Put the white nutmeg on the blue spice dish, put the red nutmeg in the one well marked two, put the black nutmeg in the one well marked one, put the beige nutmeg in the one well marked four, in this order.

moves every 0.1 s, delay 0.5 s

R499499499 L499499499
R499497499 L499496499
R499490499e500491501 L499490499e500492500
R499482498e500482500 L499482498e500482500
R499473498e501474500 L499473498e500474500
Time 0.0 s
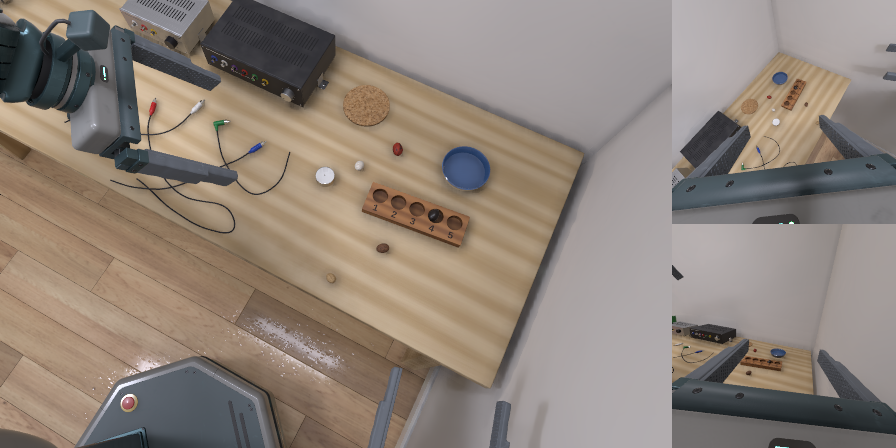C571 R535660249529508595595503470128e473716145 L463632326561578515522501402128e363619363

R499468498e504471501 L499467498e498465499
R500467499e504471502 L499467499e497465499
R500468499e503472502 L499469499e498468499
R500472499e501473501 L499473498e500473500
R499474499e499474500 L499473498e501475500
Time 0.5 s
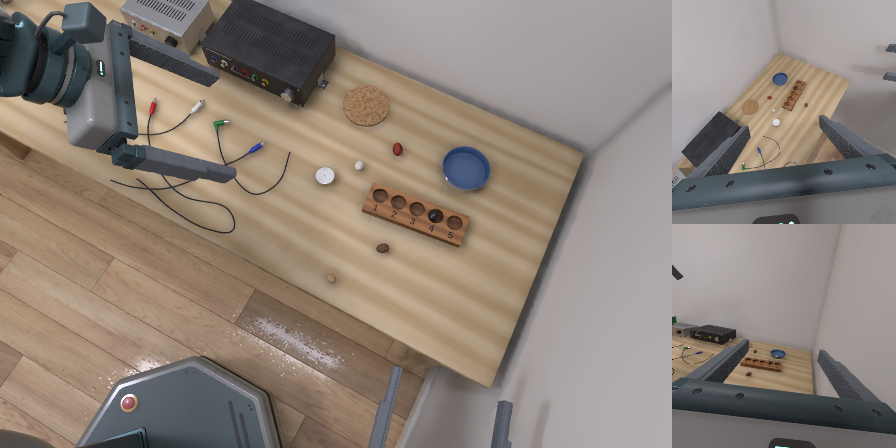C571 R535656249529508595595503470128e473711145 L463628326561578515522501402128e363613363

R499473499e499474500 L499473498e501474500
R499475498e498474499 L499475499e502478501
R499480498e496477499 L499480499e503485501
Le503494501
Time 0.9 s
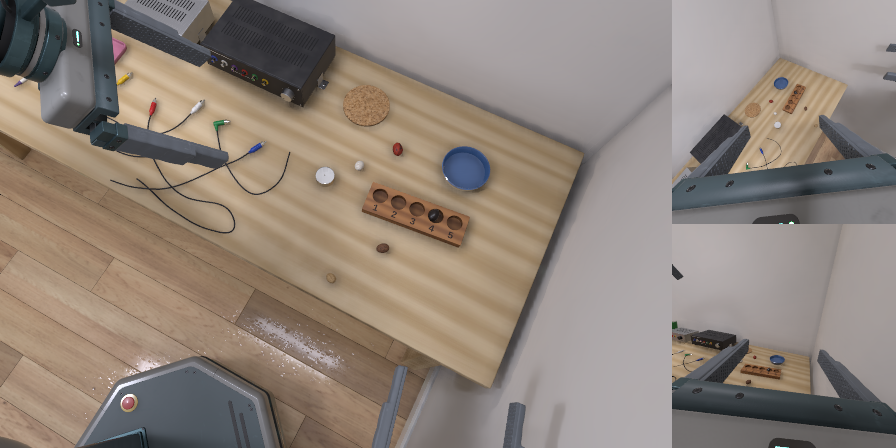C571 R535645249529508595595503470128e474701146 L463617326561578515522501402128e362602362

hold
hold
hold
hold
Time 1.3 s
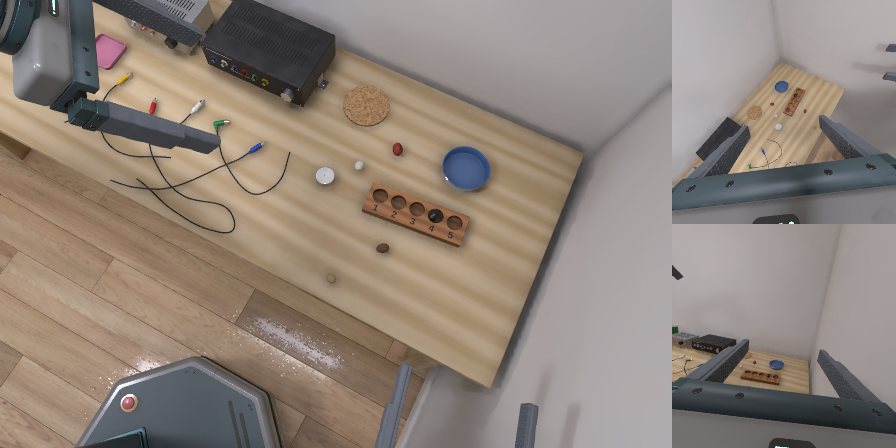C571 R535636249529508595595503470128e473692145 L463609326561578515522501402128e363594363

L500500499
L506511503500499500500
L514525507500499500490
L522540512500498501500
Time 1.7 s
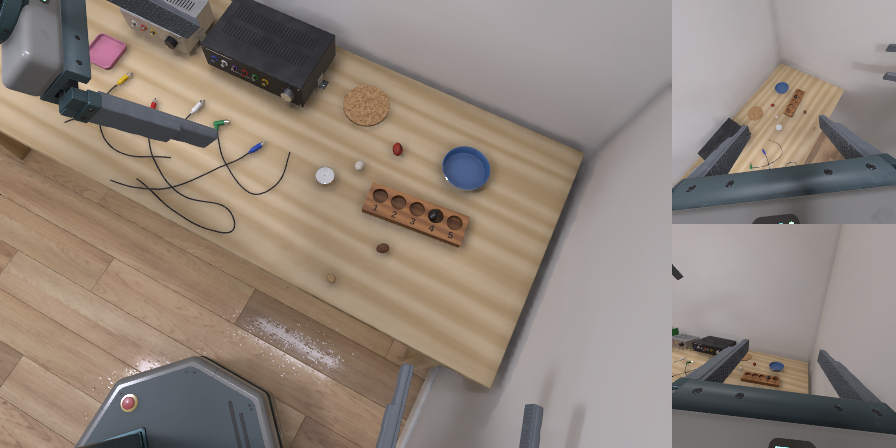C571 R535635249529508595595503470128e473691145 L463607326561578515522501402128e363594363

L526547515500497501479
L526548515500496501500
L525544514500496500500
L523542513500497500489e497458498
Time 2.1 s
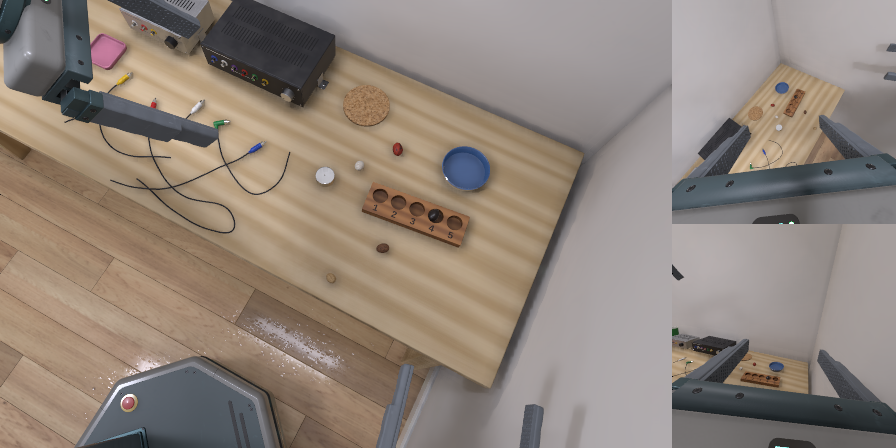C571 R535635249529508595595503470128e473691145 L464609327561578515522501403128e364596363

L523542514500497500500e504436496
L524543514500497500488e516428495
L525544514500497500500e532432494
L526545513499497501489e545445494
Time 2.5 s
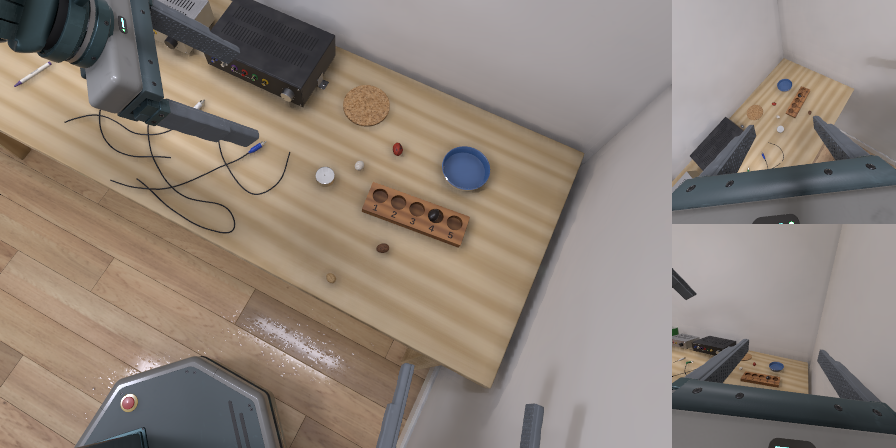C571 R535635249529508595595503470128e473691145 L473625333559579517526501403107e364597363

L526546513499497501500e551462496
L527547514499496501489e554482499
L527548515499496500500e553501501
L528550515499496500489e553512502
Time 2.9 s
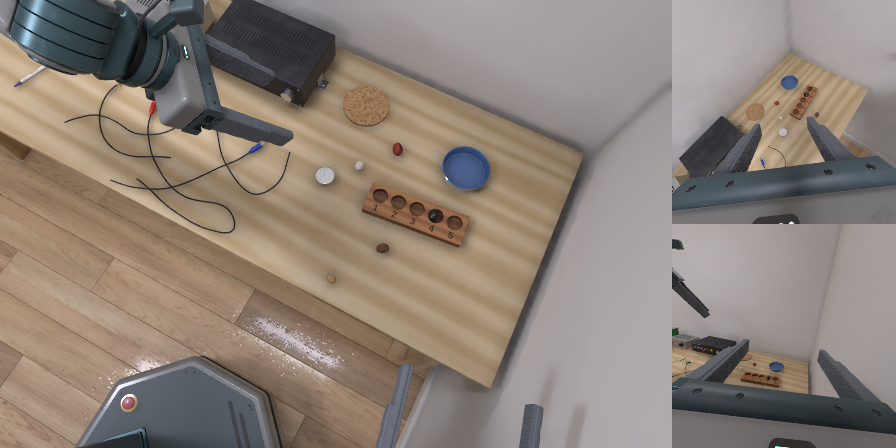C571 R535635249529508595595502470128e473691145 L481641338558579519530501405084e368574362

L527552515499497500500e552519501
L527554514500497500491
L525555513500497500500
L523556512500496500500
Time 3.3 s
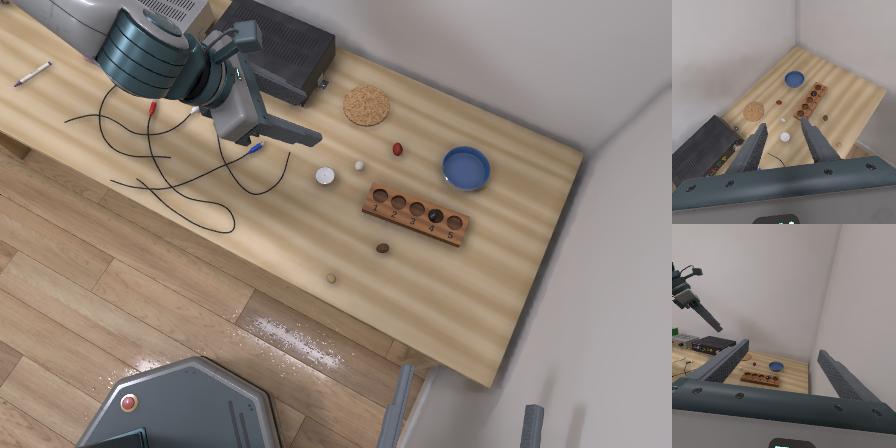C571 R535635249530508595595503470128e473691145 L491657344555581521534501406062e386565361

L520554509499497500500e546528495
L516549507499497500500e555513487
L513543504e569492475
L509532503e570483469
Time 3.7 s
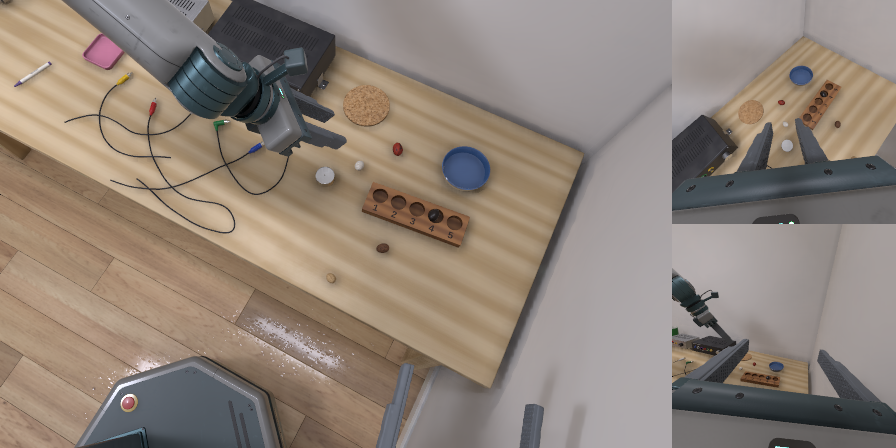C571 R535635249530508595595503470128e473691145 L500676350554581523538501407042e404572362

L504518501e549487476
Le523495488
hold
hold
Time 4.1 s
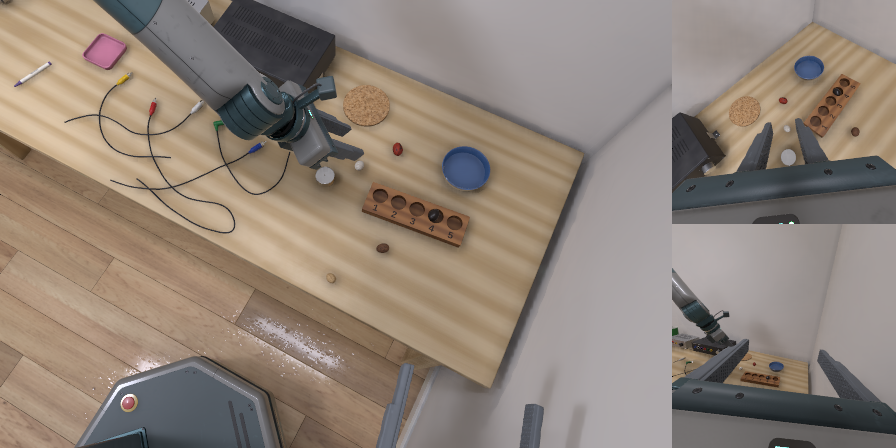C571 R535635250529508595595502470128e473691145 L507695354552582524542500409042e422577358

hold
hold
hold
hold
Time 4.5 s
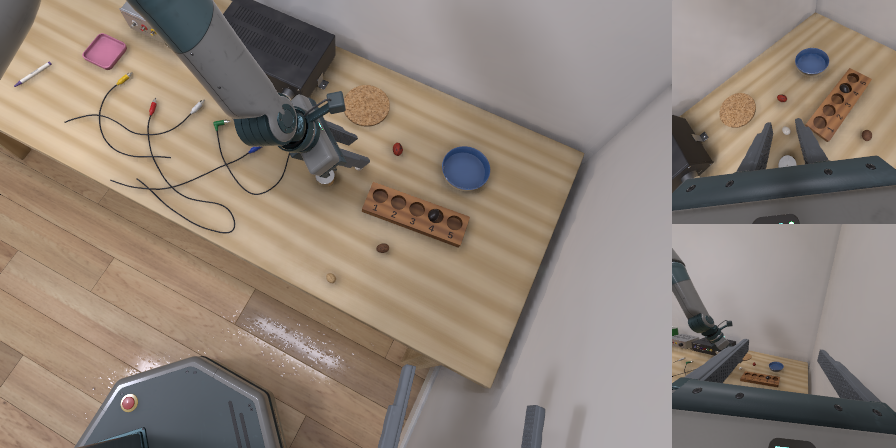C571 R535635249529508595595503470128e473691145 L509702354552582524542500409042e433573353

L499497498
hold
L500497498
L500498498
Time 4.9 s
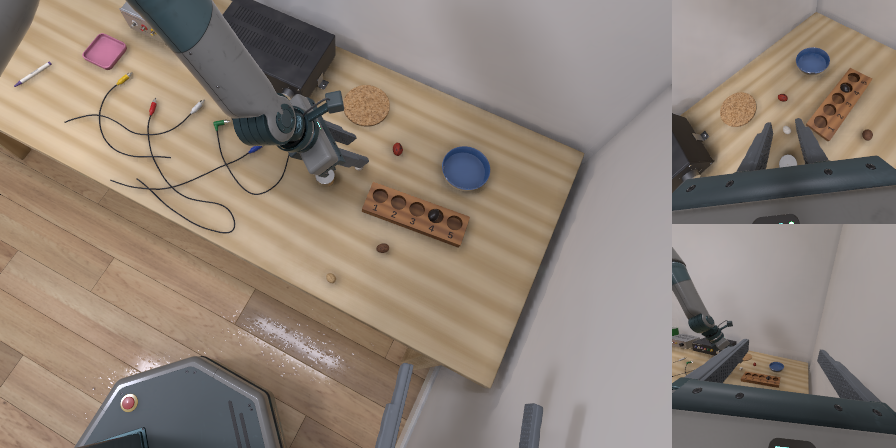C571 R535635249529508595595503470128e473691145 L509702355552582524542500409042e433573353

hold
hold
hold
L499498500
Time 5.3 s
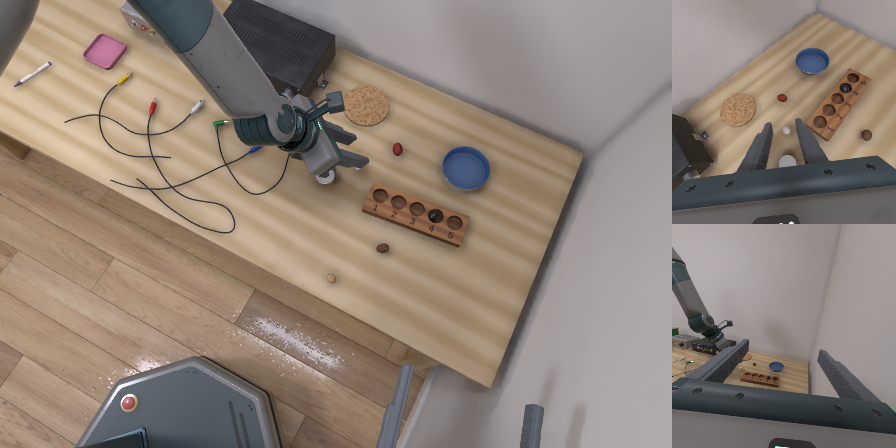C571 R535635249529508595595503470128e473691145 L509702354552582524542500409042e433573353

L498496502501500500500
L496492507
L493488512502499499500e488498505
L491483517503498498500e479497509
L487479522504497497500e472497511
L485476526504497497500e467497512
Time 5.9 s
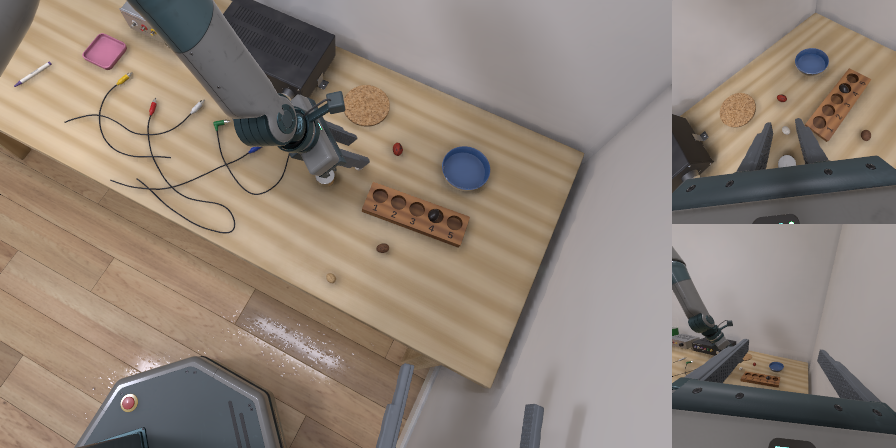C571 R535635249529508595595503470128e473691145 L509702354552582524542500409042e433573353

L481474528504497497500e460496513
L479472528505496497500e455499514
L476473528505496497500e450502514
L474474526504496497500e447507513
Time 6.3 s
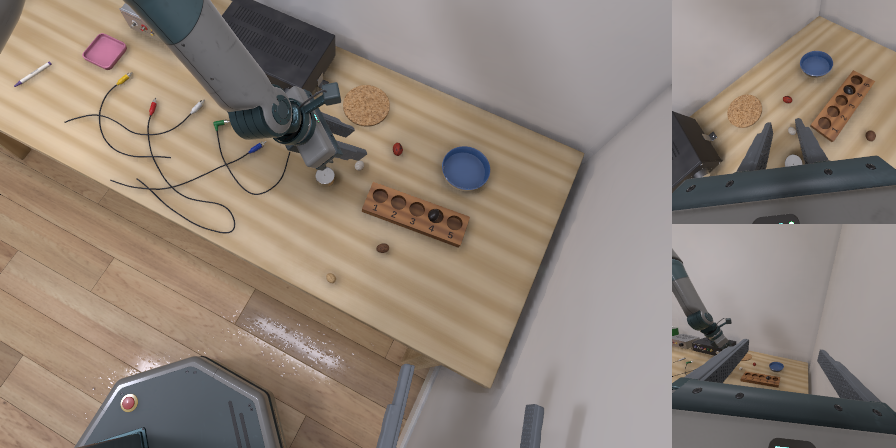C571 R535635249529508595595503470128e473691145 L507698359553581527543502410042e426571355

L472477522504496497500e444511512
L472479517503496497500e444517510
L472483512502497497500e443523508
L475486507501498497500e444528506
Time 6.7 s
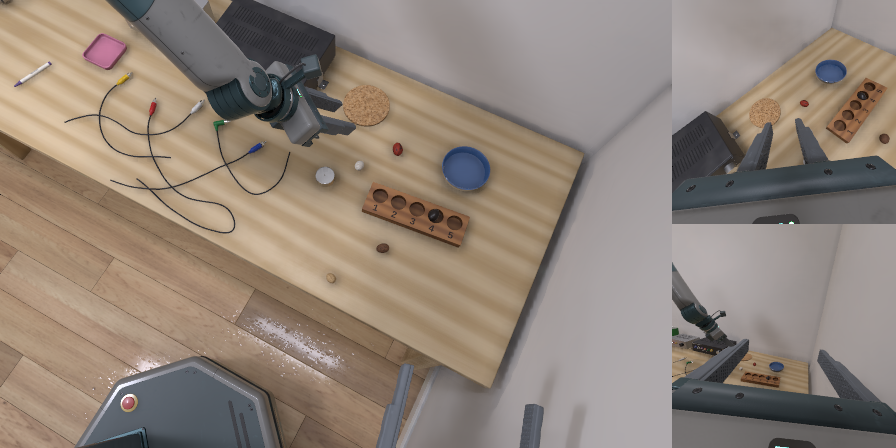C571 R535635249529508595595503470128e473691145 L500689369554577533547505412042e410570360

L478490500500499497500e447533504
L481493495500500497500e453540501
L485496488499501497500e457543499
L490498483498502497500e463546497
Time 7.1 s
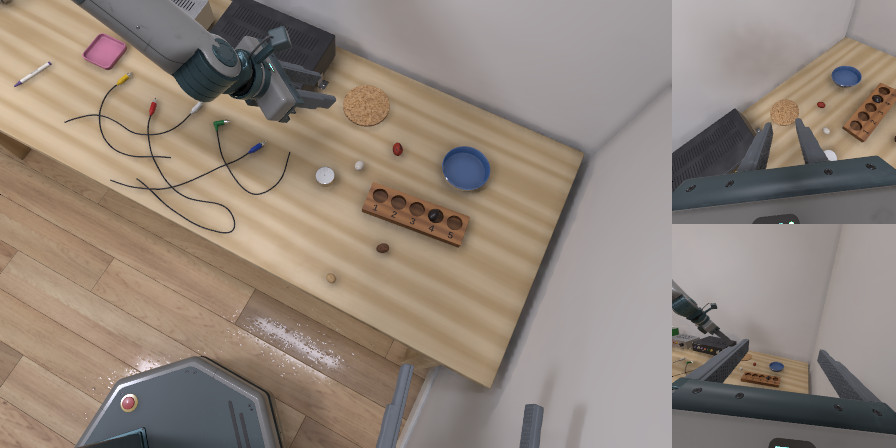C571 R535635249529508595595503470128e473691145 L491682376555574539551507414042e389575364

L495498479498503497500e469546495
L498499476498504497500e474545494
L502499473497505496500e480544493
L505498472497505496500e486544492
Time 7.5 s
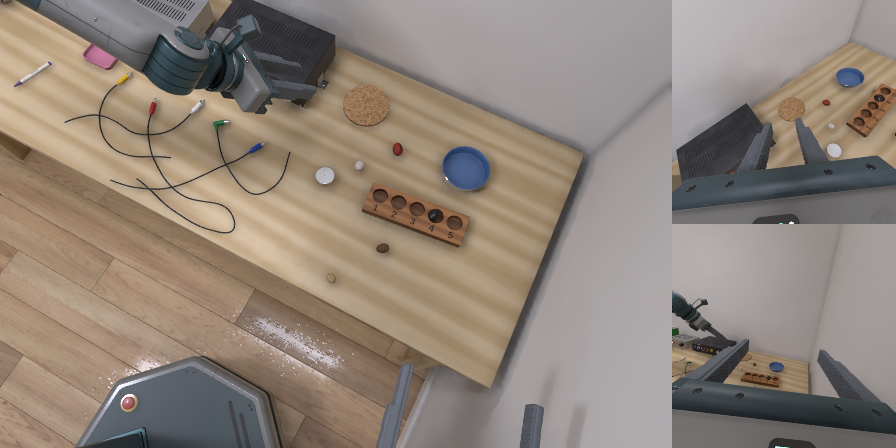C571 R535635249529508595595503470128e473691145 L483679377558572539552505415042e371588364

L507498473497505497500e491542492
L507497474498505497500e494538492
L508497476498505497500e497532493
L507497480499504497500e498526494
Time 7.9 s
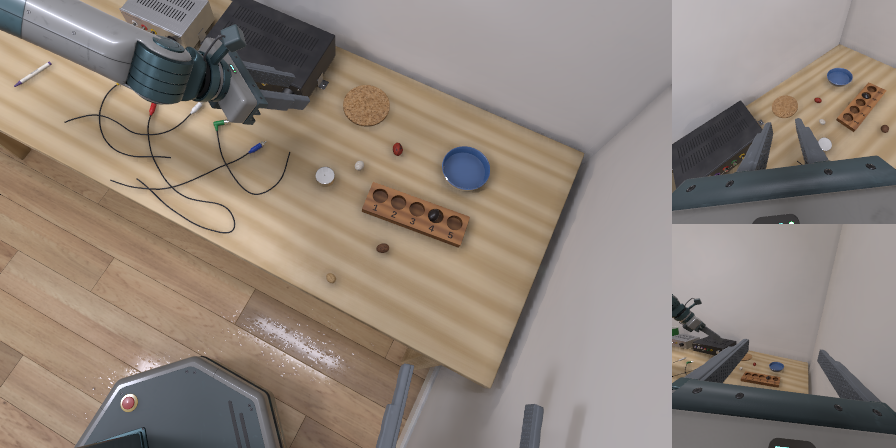C571 R535635249529508595595503470128e473691145 L482679370561571535549501413042e361605362

L506497484499504498500e500521495
L504497489
hold
L500498497
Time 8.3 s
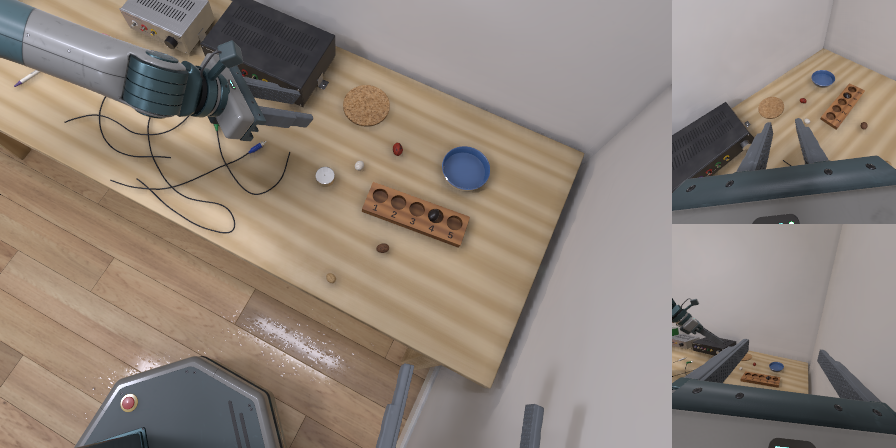C571 R535635249529508595595503470128e473691145 L485678361566569529543496410042e358618359

L499498498500500499500
hold
hold
L499499499
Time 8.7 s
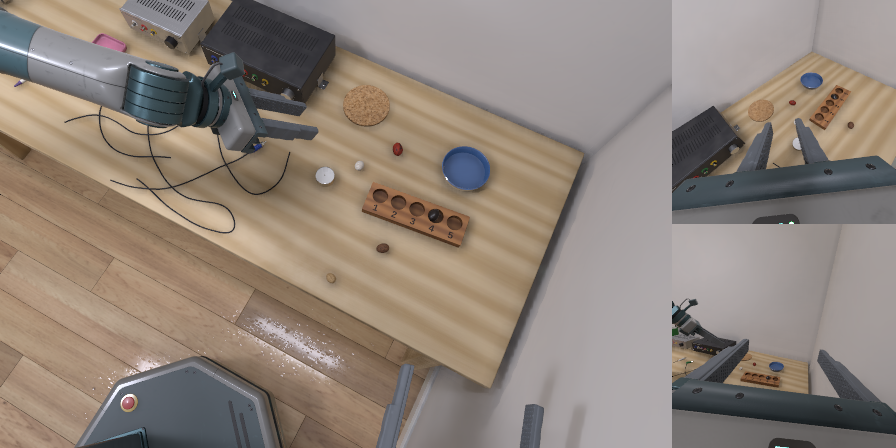C571 R535635249529508595595503470128e473691145 L487678356569568525539494408042e358623358

hold
L499501501
L500504503500499501500
L501508505500498502500
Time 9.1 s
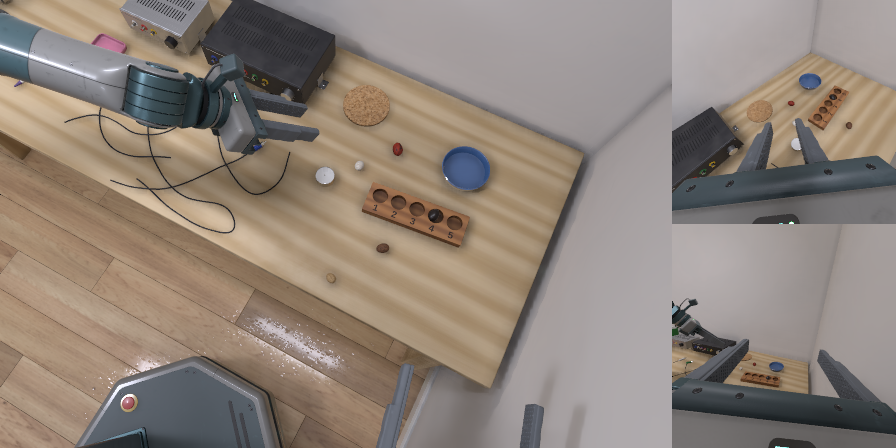C571 R535635249529508595595503470128e473691145 L487678355569568525539494408042e358624358

L503511506499497502500
L504515507499497503500
L506518507499497503500
L508522506499497504500
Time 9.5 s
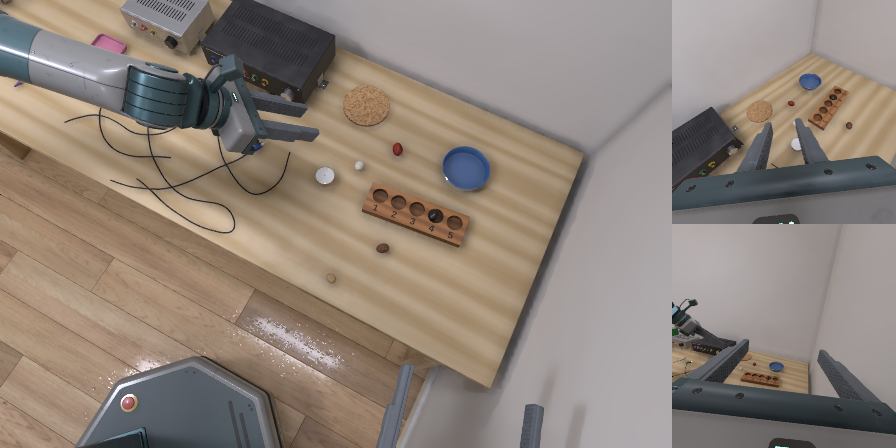C571 R535635249529508595595503470128e473691145 L487678356569568525540494408042e358624358

L511523505499498504500e519523496
L513525502498498505500e523522496
L516524499498499505500e527521496
L519524496499499505500e530523495
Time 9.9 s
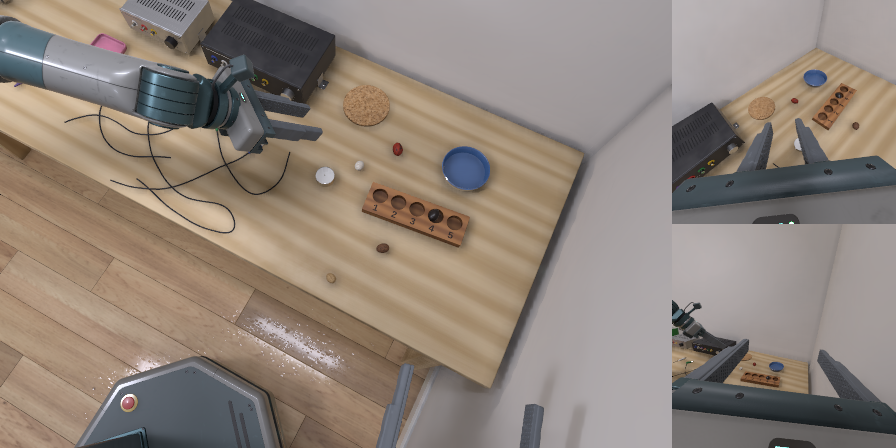C571 R535635249529508595595503470128e473691145 L489684359566571527543494410042e361630357

L521522493499500505500e532522495
L523519491500501505500e534519495
L523516490500502505500e534516495
L522514489500503505500e532513495
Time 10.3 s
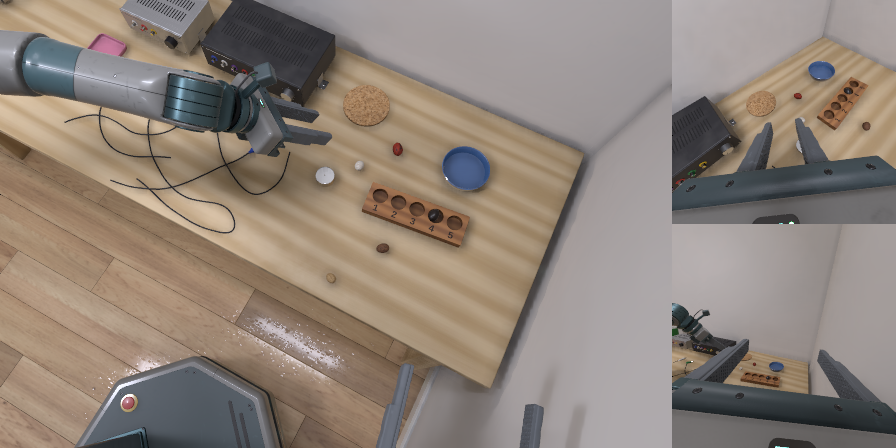C571 R535635249529508595595503470128e473691145 L493693360561575527546495411042e368637355

L520511490500503505500e530510496
L518508491e526507496
L515505492501502503500e522505497
L511502493e517504497
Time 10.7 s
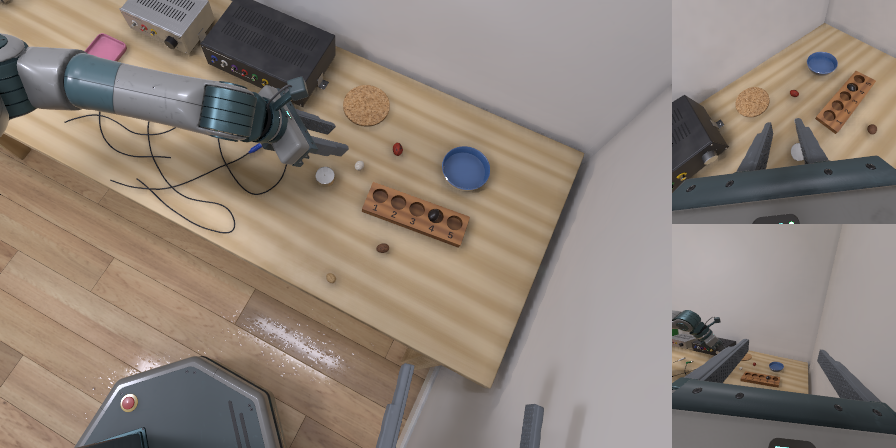C571 R535635249529508595595503470128e473691145 L501700358556579526545497411042e379644354

hold
L502499497
hold
hold
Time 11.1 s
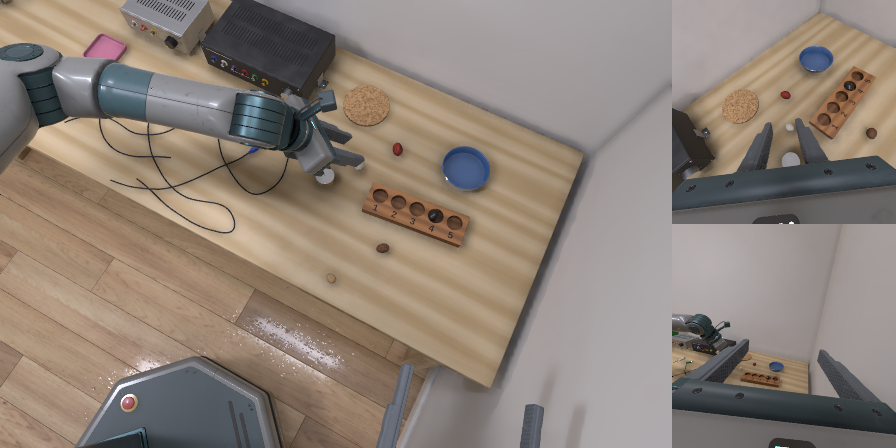C571 R535635249529508595595503470128e473691145 L508704355553581524543499410042e388647353

L502510501500498500500
L505520502500496500500
L506527502500494500500
L505526502500495500500
L503521502
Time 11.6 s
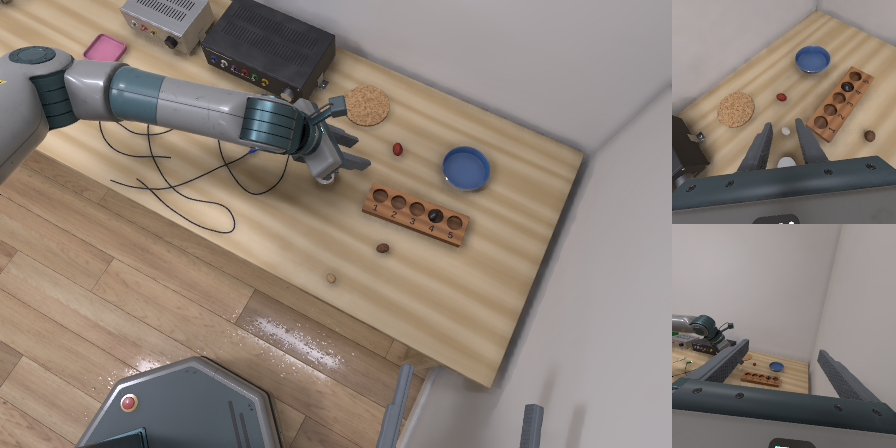C571 R535635249529508595595503470128e473691145 L510705355552582524542500409042e391647352

L501515501
L500507500
hold
hold
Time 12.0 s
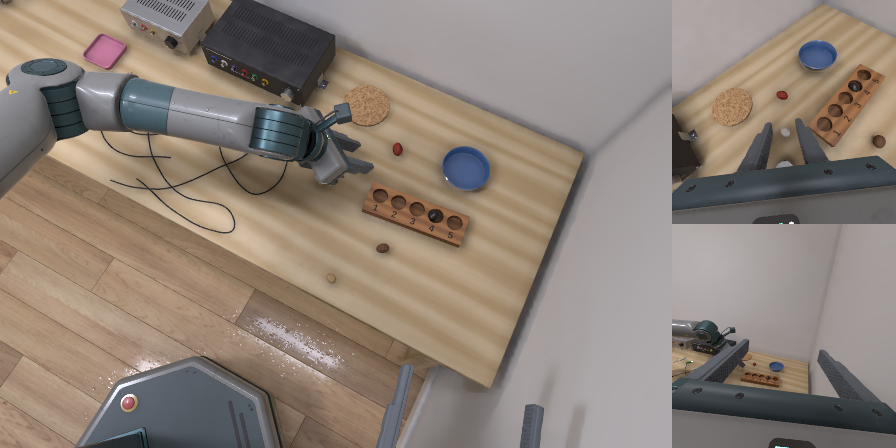C571 R535635249529508595595503470128e473691145 L512713356551582527547500412042e393653349

L500499499500499500460
L500499499500499500460
L500499499500500500469
hold
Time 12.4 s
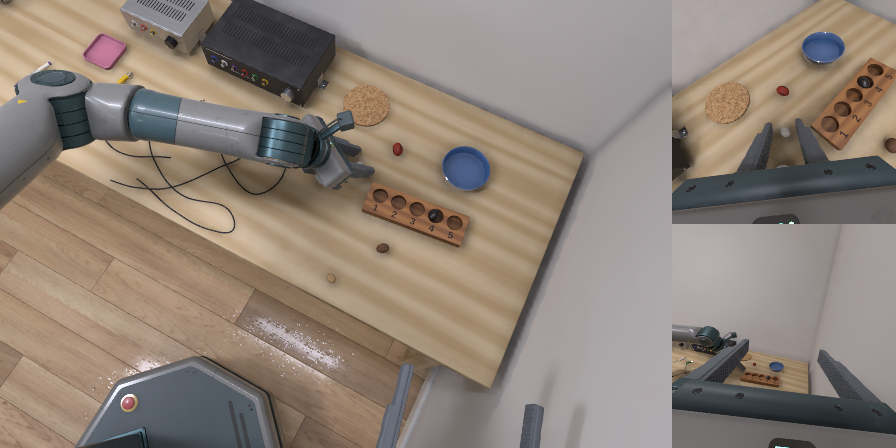C571 R535635249529508595595503470128e473691145 L512717356551582527547500412042e394655348

L499498499
hold
hold
L505483499500500500507
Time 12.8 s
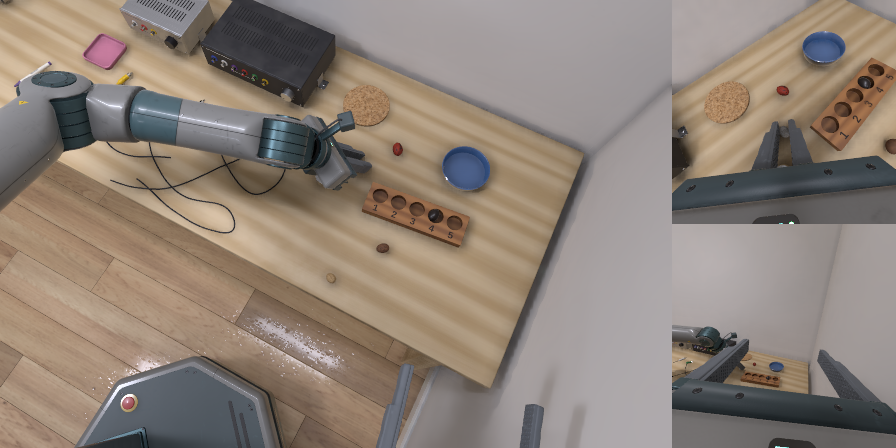C571 R535635249529508595595503470128e473691145 L512717356550582527548500412017e394655348

L513470498
L531463497501500499500
L547471495501500499500
L560482494502500498507
L565491494502500497500
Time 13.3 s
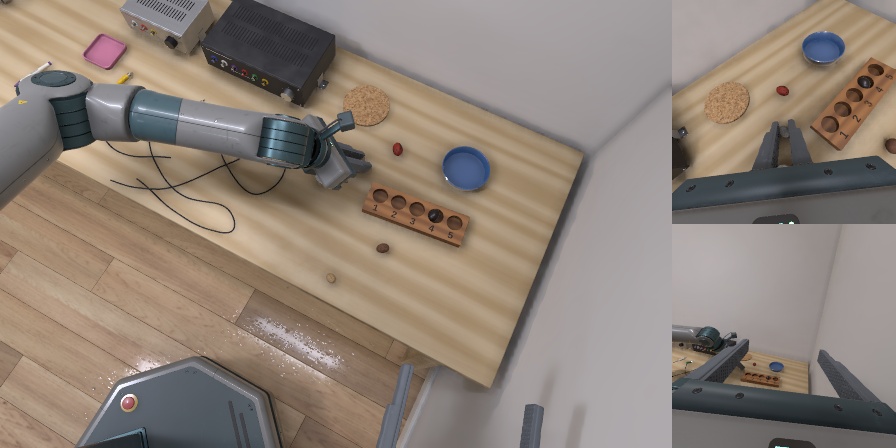C571 R535635249529508595595503470128e473691145 L512717356550582527548500412017e394655348

L566496493502499497500
L566497494502500497500
L563498494502500497500
L558499494
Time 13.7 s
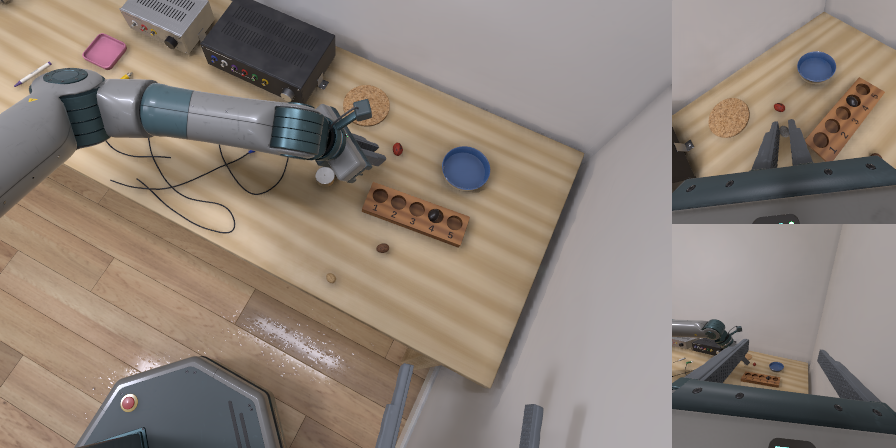C571 R535635249530508595595502470128e473691145 L524707356551581527548500412017e408655346

L548503495
L538506496501500498500
L522506497
hold
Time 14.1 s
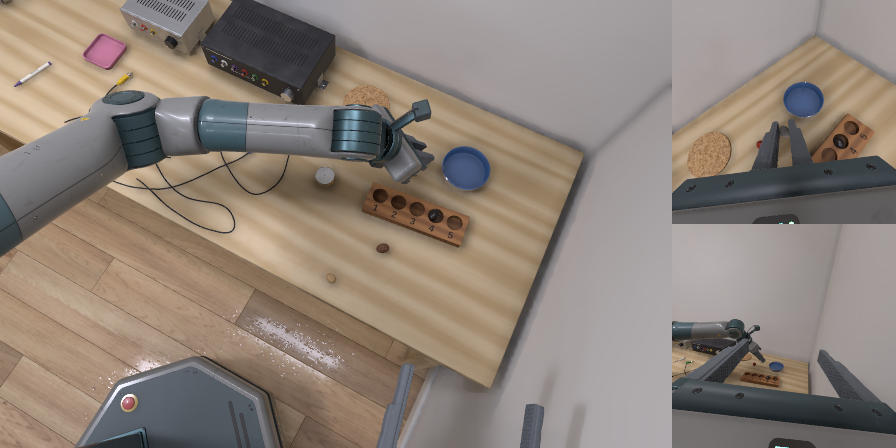C571 R535635249529508595595503470128e473691145 L547706354553580529548500412017e429657337

hold
hold
hold
hold
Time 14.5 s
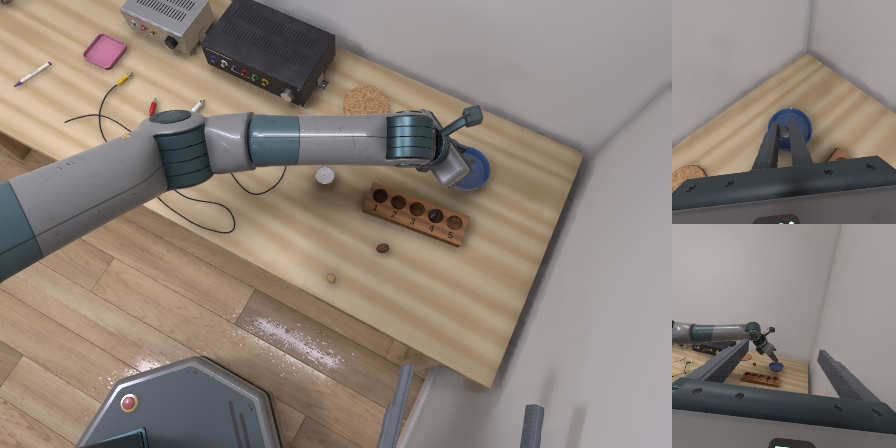C571 R535635249529508595595503470128e473691145 L564707353554579529548500412017e443655329

hold
L499499500
hold
L499499500
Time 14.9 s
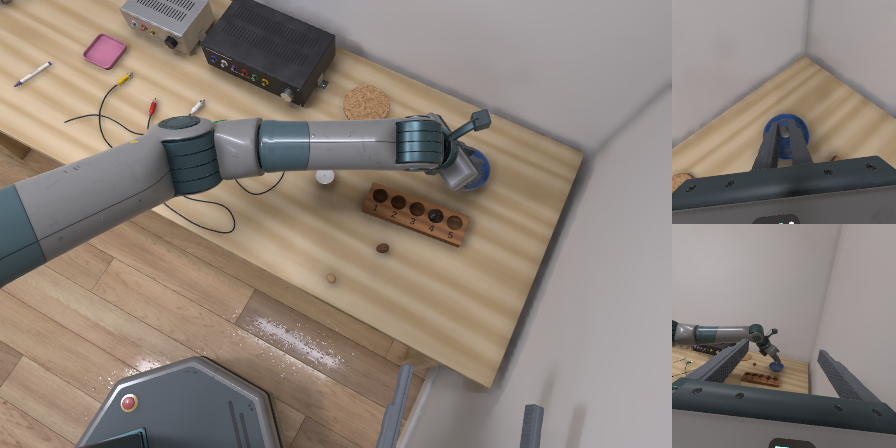C571 R535635249529508595595503470128e473691145 L565708353555578530548500412017e443655329

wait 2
L499508499
L499518499
L499522499
L500518499
L500509499
L499504499500500500513
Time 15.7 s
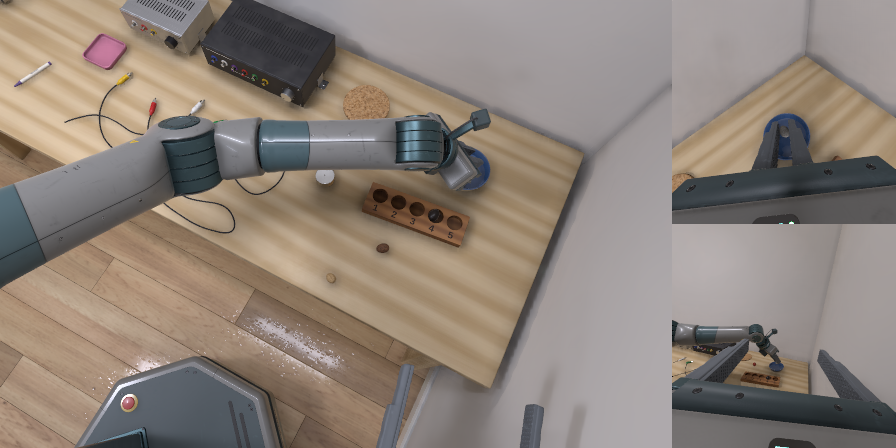C571 R535635249529508595595503470128e473691145 L565708353555578530548500412017e443655329

hold
hold
hold
hold
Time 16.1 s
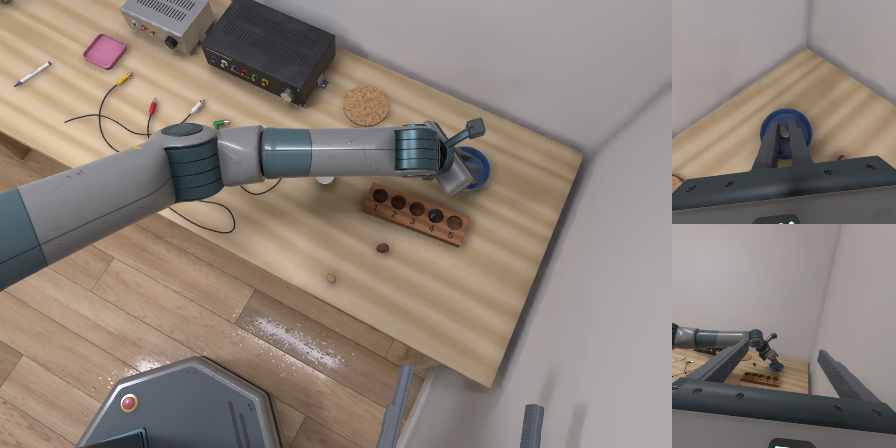C571 R535635249529508595595503470128e473691145 L565716353555578530548500412017e443658327

hold
hold
hold
L500497498
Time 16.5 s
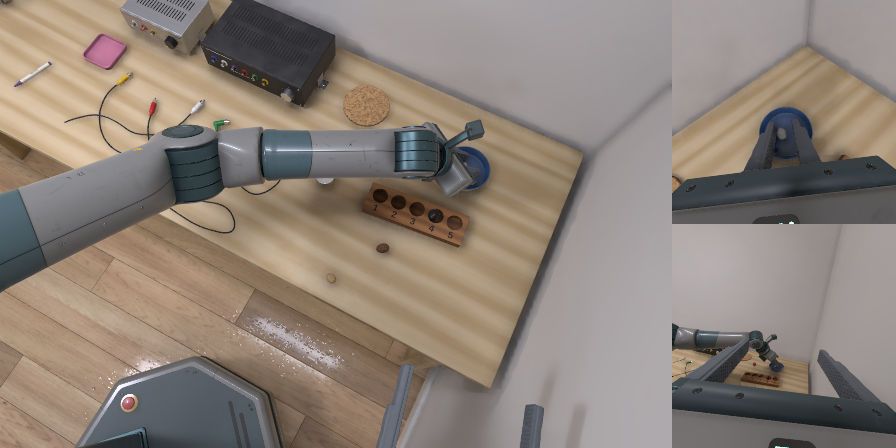C571 R535635249529508595595503470128e473691145 L565716353555578530548500412030e443658327

hold
hold
L499498499
hold
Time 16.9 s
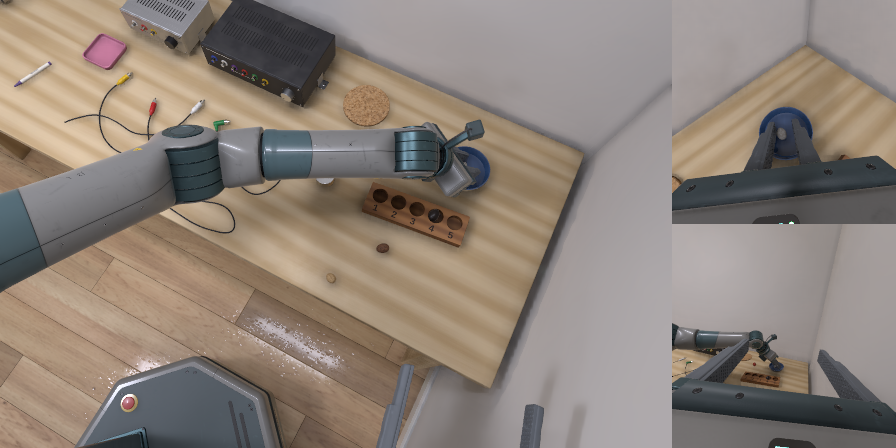C571 R535635249529508595595503470128e473691145 L565716353555578530548500412030e443658327

hold
hold
hold
hold
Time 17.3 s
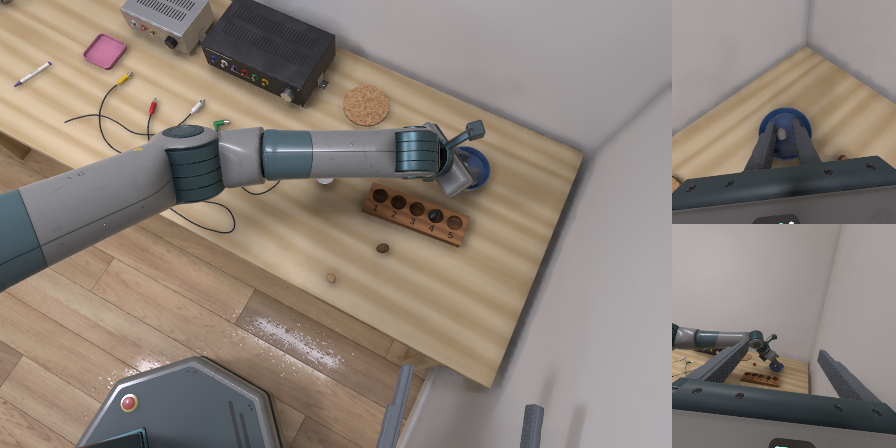C571 R535635249529508595595503470128e473691145 L565716353555578530548500412030e443658326

hold
hold
hold
L494483499
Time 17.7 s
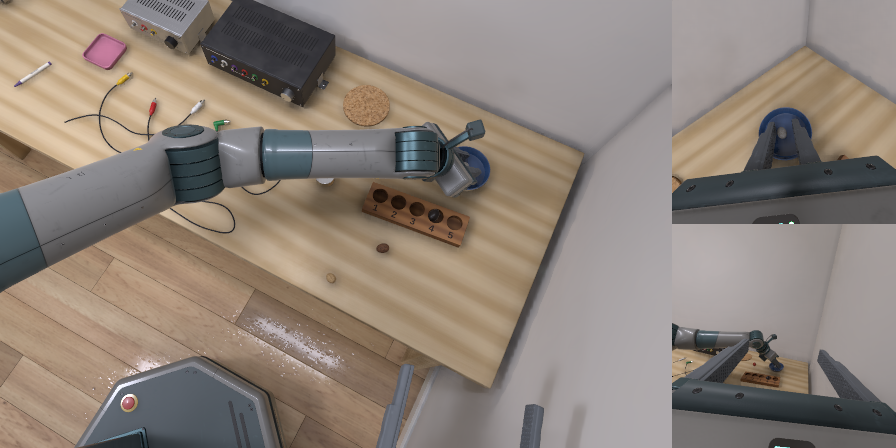C571 R535635249529508595595503470128e473691145 L565716353555578530548500412030e443658327

L486468500500500500505
L472458504
L458461508499500501506
L446471513499500502500
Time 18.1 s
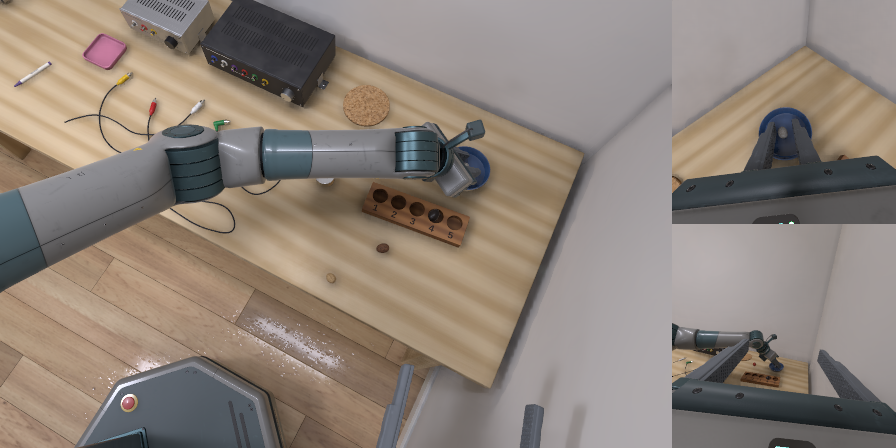C571 R535635249529508595595503470128e473691145 L565716353555578530548500412030e443658327

L439482517499500502506
L439494518499500502500
L444500518499500502500
L456509516
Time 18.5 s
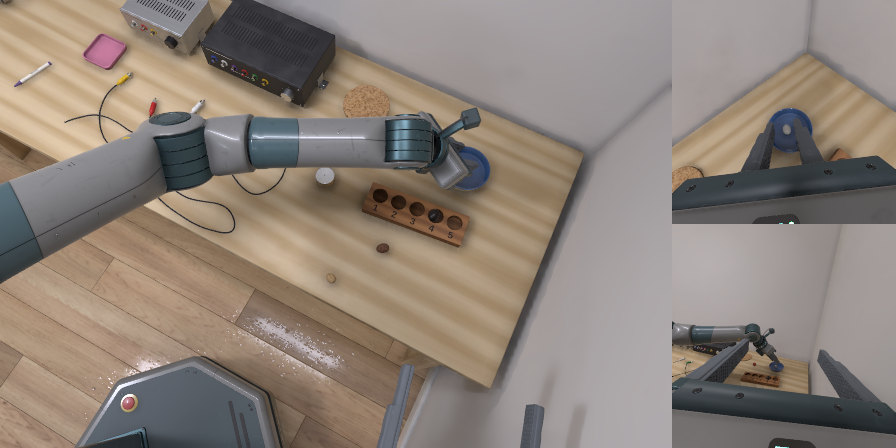C571 R535635249529508595595503470128e473691145 L558704354555578530548500412042e435656334

L470515513
L483514507
hold
L498501500
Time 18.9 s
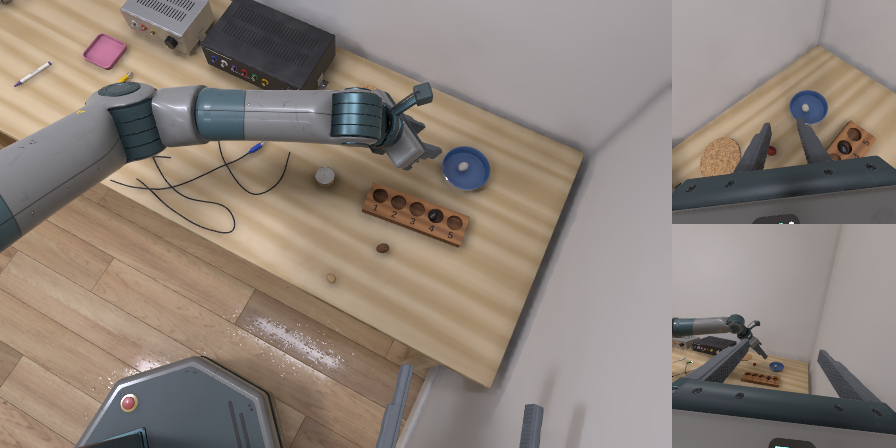C571 R535635249529508595595503470128e473691145 L537700360553579529548500412048e416654344

hold
hold
hold
L502509500
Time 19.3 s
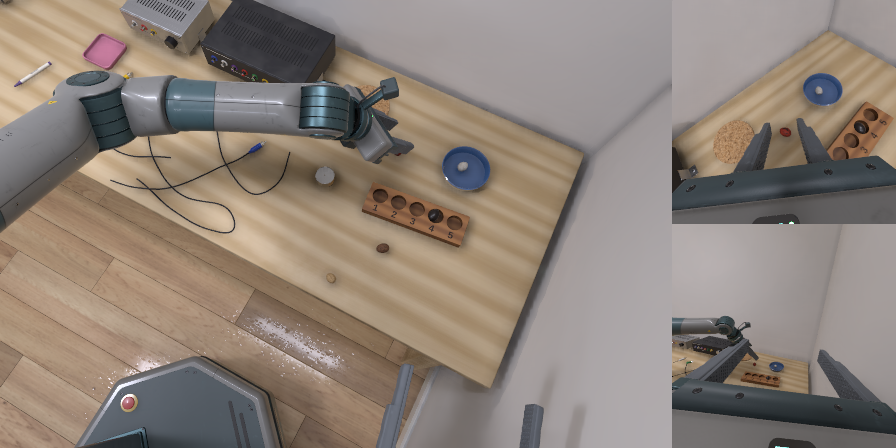C571 R535635249529508595595503470128e473691145 L529705364553580529548500412048e409653347

L504519502
L505526502
L505524502
L503519501
L502514500
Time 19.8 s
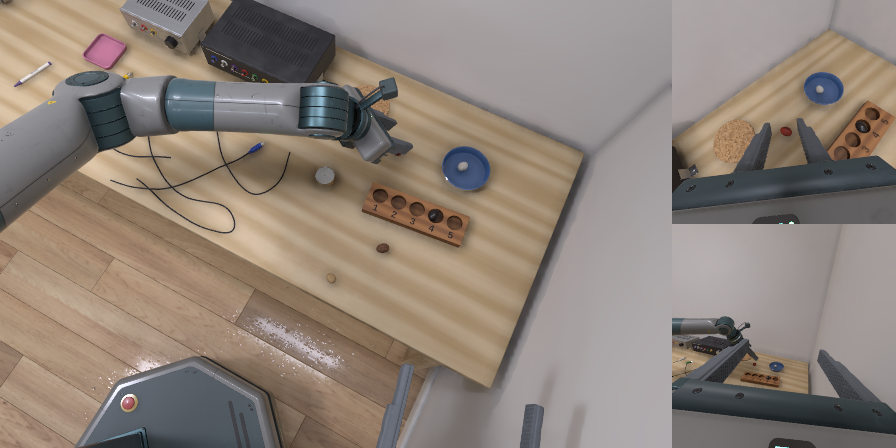C571 R535635249529508595595503470128e473691145 L529705364553580529548500412048e409654346

hold
L500502499
hold
L499499500500500500460
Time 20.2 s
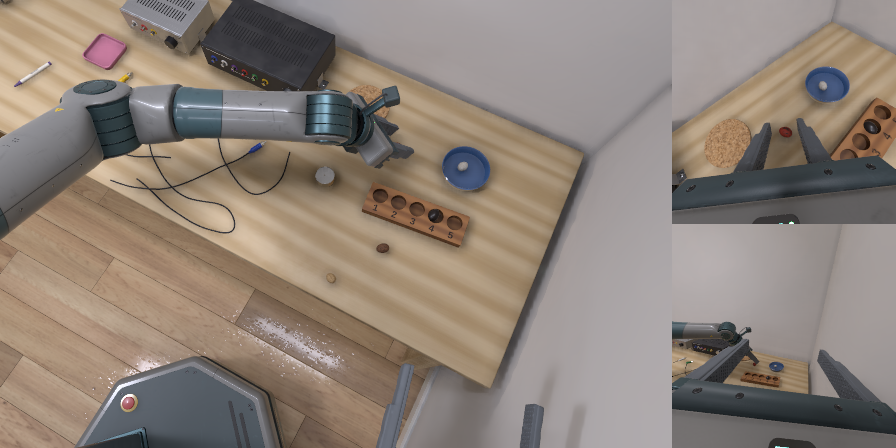C571 R535635249529508595595503470128e473691145 L531713365552580528548500412048e411657344

L499499499500500500460
L499498499500500500469
L499498499
hold
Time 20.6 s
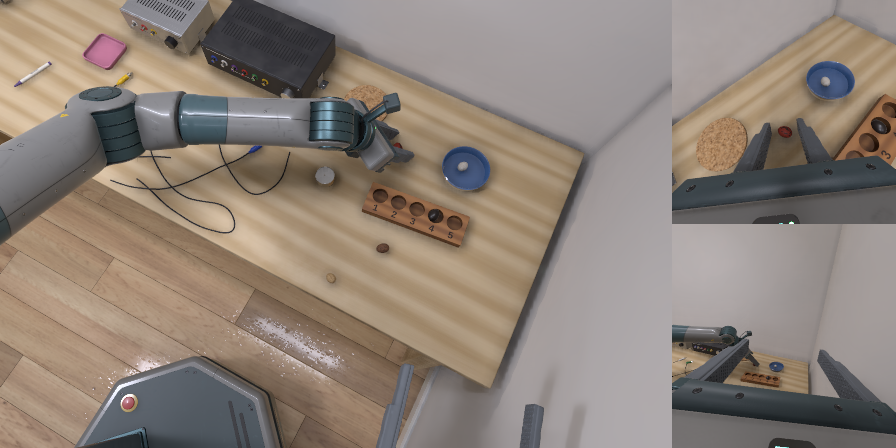C571 R535635249529508595595503470128e473691145 L532716365553580529548500412048e411658343

hold
L499483493500500500507
L499469485e502490506
L498464467500500501500
